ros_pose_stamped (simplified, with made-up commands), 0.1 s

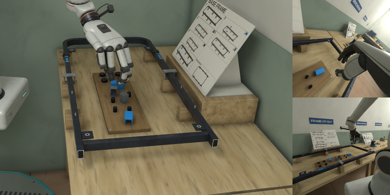R 564 -72 200, 14 -10 -99, 67 -72 17, 38, tips 21 36 177, 33 96 178, 9 96 178, -14 57 94, -31 56 85. Base. Camera 671 -1317 764, 0 89 -45, 100 3 6
pose: {position: {x: 0.5637, y: -0.0720, z: 0.1999}, orientation: {x: 0.927, y: 0.366, z: 0.048, w: 0.071}}
gripper: {position: 0.0381}
thumb: {thumb_x: 0.0211, thumb_y: 0.0365, thumb_z: 0.1768}
index: {index_x: 0.0332, index_y: 0.0959, index_z: 0.1777}
middle: {middle_x: 0.0086, middle_y: 0.0958, middle_z: 0.1777}
ring: {ring_x: -0.0140, ring_y: 0.0567, ring_z: 0.0938}
little: {little_x: -0.0306, little_y: 0.0557, little_z: 0.0849}
base: {forward: 0.0000, left: 0.0000, turn_left: 0.000}

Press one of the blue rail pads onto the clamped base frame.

pose: {position: {x: 0.5760, y: -0.0564, z: 0.1716}, orientation: {x: 0.872, y: 0.478, z: -0.016, w: 0.103}}
gripper: {position: 0.0380}
thumb: {thumb_x: 0.0212, thumb_y: 0.0372, thumb_z: 0.1763}
index: {index_x: 0.0332, index_y: 0.0961, index_z: 0.1778}
middle: {middle_x: 0.0086, middle_y: 0.0960, middle_z: 0.1777}
little: {little_x: -0.0303, little_y: 0.0557, little_z: 0.0850}
base: {forward: -0.0001, left: 0.0000, turn_left: 0.000}
